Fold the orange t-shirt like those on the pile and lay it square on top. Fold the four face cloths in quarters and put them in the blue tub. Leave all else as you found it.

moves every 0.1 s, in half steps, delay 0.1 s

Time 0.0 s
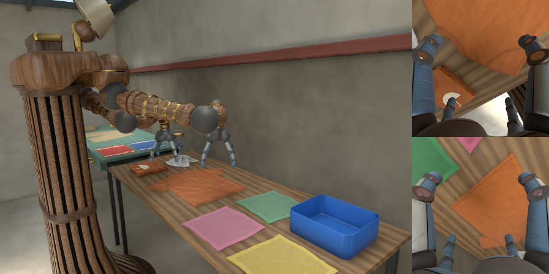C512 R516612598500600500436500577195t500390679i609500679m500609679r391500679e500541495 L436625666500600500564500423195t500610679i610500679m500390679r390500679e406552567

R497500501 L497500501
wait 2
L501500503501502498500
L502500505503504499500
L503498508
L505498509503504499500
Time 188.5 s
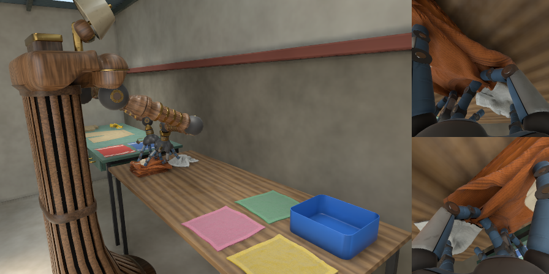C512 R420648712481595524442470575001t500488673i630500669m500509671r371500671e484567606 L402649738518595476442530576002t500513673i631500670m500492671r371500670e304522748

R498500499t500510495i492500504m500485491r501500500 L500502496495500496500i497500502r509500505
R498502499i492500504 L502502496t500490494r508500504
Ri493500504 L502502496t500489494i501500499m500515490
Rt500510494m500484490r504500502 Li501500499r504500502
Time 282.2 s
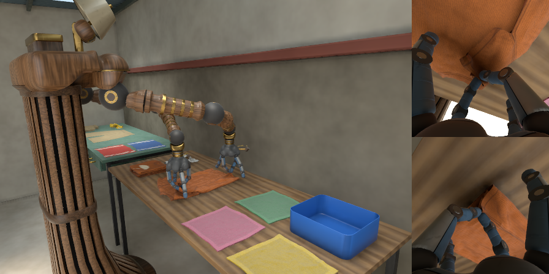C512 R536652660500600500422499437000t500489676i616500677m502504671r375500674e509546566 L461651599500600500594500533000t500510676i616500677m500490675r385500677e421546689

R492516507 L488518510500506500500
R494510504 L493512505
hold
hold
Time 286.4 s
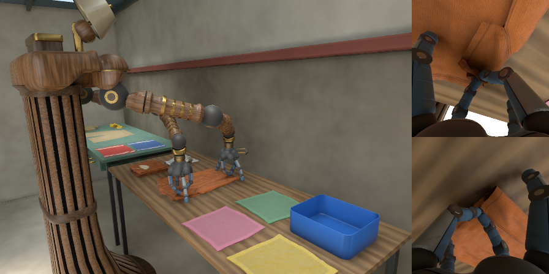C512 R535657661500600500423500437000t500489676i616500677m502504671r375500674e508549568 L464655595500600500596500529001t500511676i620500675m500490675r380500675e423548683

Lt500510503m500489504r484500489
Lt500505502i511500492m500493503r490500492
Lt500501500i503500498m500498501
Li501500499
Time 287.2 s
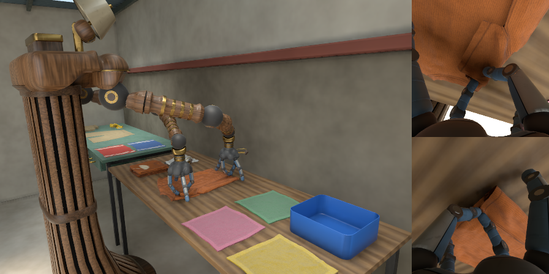C512 R535657661500600500423500437000t500489676i616500677m502504671r375500674e508549568 L464655595500600500596500529023t500522679i645500657m500479678r354500658e423548683

L496500500t500503500m500496500
hold
L496500503
hold
Lt500503500m500497501
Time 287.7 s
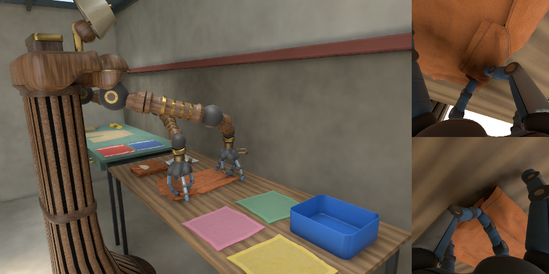C512 R535657661500600500423500437000t500489676i616500677m502504671r375500674e508549568 L464655595500600500596500529030t500525679i646500657m500475678r354500658e423548683

L497502501
hold
hold
L497494501m500499500
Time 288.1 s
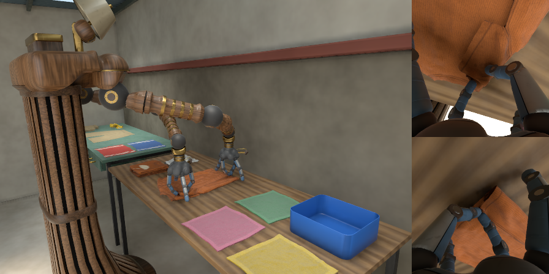C512 R535657661500600500423500437000t500489676i616500677m502504671r375500674e508549568 L464655595500600500596500529035t500527679i646500657m500473679r354500658e423548683

L496482503
L495472506
L493468510
L489468513
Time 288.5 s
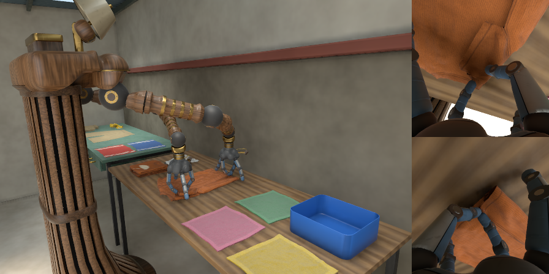C512 R535657661500600500423500437000t500489676i616500677m502504671r375500674e508549568 L463652596500600500596500529036t500528679i646500657m500472679r354500658e423546685

L488472516
L485476522e492478525
L482480527e489482528
L481486526e486488529
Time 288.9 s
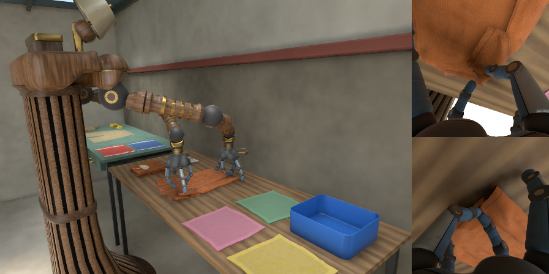C512 R535657661500600500423500437000t500489676i616500677m502504671r375500674e508549568 L461645600500600500596500529036t500528679i646500657m500472679r354500658e421542690

L480492523e488490525
L486496515
hold
hold
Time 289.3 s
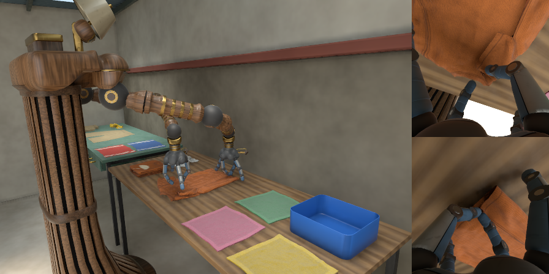C512 R535657662500600500423500437000t500489676i616500677m502504671r375500674e508549568 L458643604500600500596500529036t500528679i646500657m500472679r354500658e419540695

hold
hold
L499502502498494499500
L499502502497488501500
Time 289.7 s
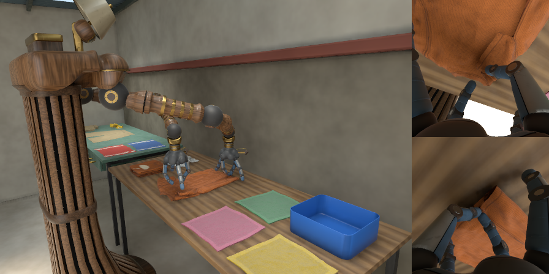C512 R535657661500600500423500437000t500489676i616500677m502504671r375500674e508549568 L458643604500600500596500529036t500528679i646500657m500472679r354500658e419540695

L499502502497484501500
L499504502497482501500
L498504504496480500500
L498504504495478502500
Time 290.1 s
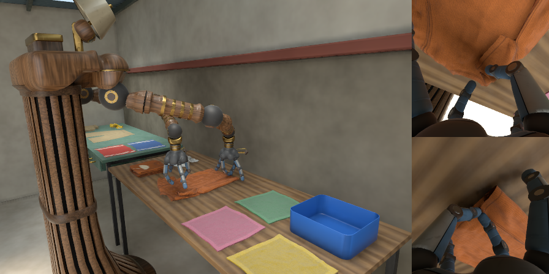C512 R535657662500600500423500437000t500489676i616500677m502504671r375500674e508549568 L458643605499600498592502540036t500528679i646500657m500472679r354500658e417542696

L498504504495476502500
L499504502495474502500
L499504502495472502500e489510513
L498504504495472502500
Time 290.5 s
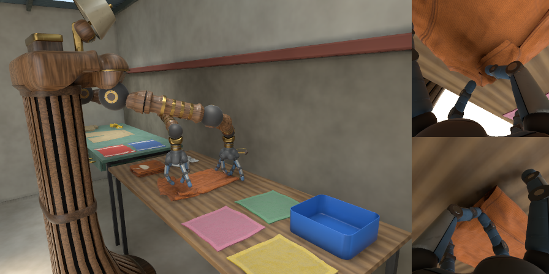C512 R535657662500600500423500437000t500489676i616500677m502504671r375500674e508549568 L458644605499600494583505556036t500528679i646500657m500472679r354500658e415545699

L498504504495470502500
L498504504494468504500
L499504506494468504500
L499506506495468502500
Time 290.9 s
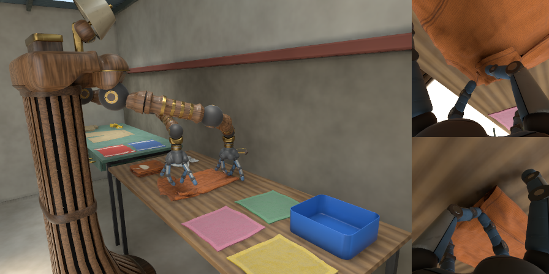C512 R535657662500600500423500437000t500489676i616500677m502504671r375500674e508549568 L458645606499599489568509573036t500528679i646500657m500472679r354500658e412548702

L498506504493466501500
L498506504492466503500e481516515
L500504504492466503500
L500504504495466502500
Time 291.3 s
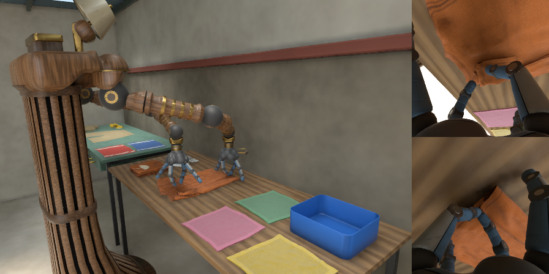C512 R535657662500600500422500437000t500489676i616500677m502504671r375500674e508549568 L459646607500599484547514587036t500528679i646500657m500472679r354500658e408553705

L498506504495466502500
L498506504492466503500
L498506504492466503500
L498506504495468502500
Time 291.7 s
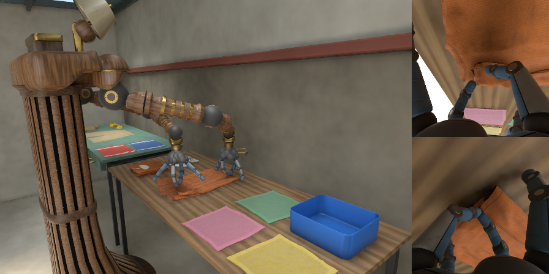C512 R535657661500600500423500437000t500489676i616500677m502504671r375500674e508549568 L459647607503598479522520596036t500528679i646500657m500472679r354500658e403557708

L498504504495468502500
L498504504494468504500e480518510
L498504504495470502500
L498504504495470502500
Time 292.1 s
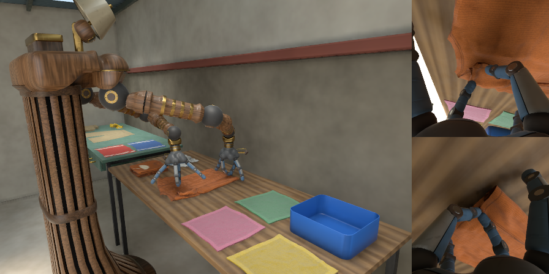C512 R535657662500600500422500437000t500489676i616500677m502504671r375500674e508549568 L459648608506597476497524597036t500528679i646500657m500472679r354500658e398562710

L499504502493472501500
L499504502495474502500
L499506502495476502500
L497504501495478502500e487512505
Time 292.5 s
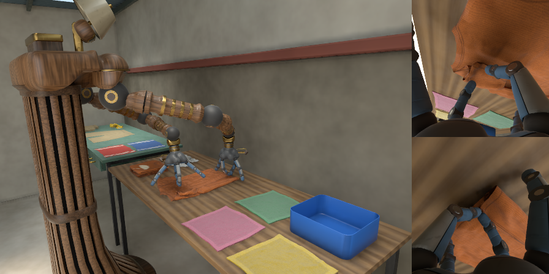C512 R535657662500600500423500437000t500489676i616500677m502504671r375500674e508549568 L460648609510596474476528593036t500528679i646500657m500472679r354500658e393567712

hold
L497502501500496500500
hold
hold
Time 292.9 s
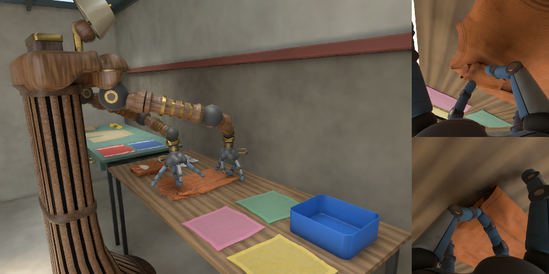C512 R535657662500600500423500437000t500489676i616500677m502504671r375500674e508549568 L460649609512595473466530589036t500528679i646500657m500472679r354500658e392569713

L497502501498494499500
L499502502497486501500
L497502501497484501500
L498504499497486501500
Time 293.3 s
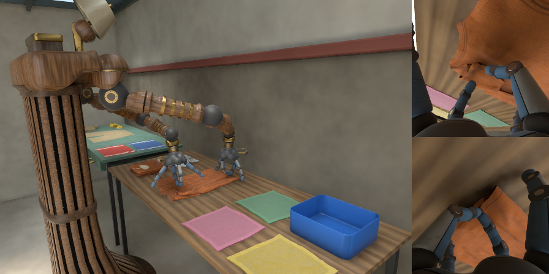C512 R535657662500600500423500437000t500489676i616500677m502504671r375500674e508549568 L460649609513595472461531587036t500528679i646500657m500472679r354500658e390570713

L498510499
L501518498500498500500
L501524498
L500528496
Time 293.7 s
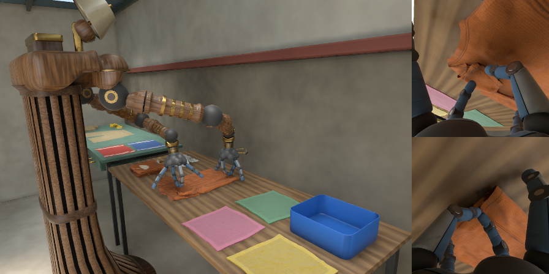C512 R535657662500600500423500437000t500489676i616500677m502504671r375500674e508549568 L460651609515595472456532584036t500528679i646500657m500472679r354500658e389573712

L499526497
L499520497m500501500
L501512498496500498500t500496499i499500501m500506498r501500501
L500504496495500497500t500498500i501500500m500503500r500500499
